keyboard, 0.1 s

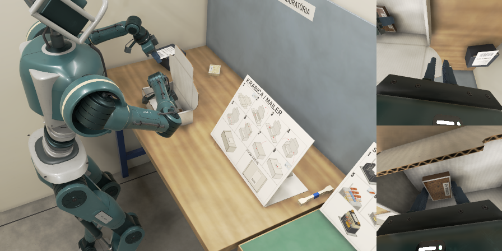R -52 1116 1385, 33 94 13, -38 1 92, 56. L -129 950 1579, 44 88 19, -25 -8 97, 18. Base. Camera 1136, 1 65 76, 100 -1 0

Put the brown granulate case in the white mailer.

R> z16
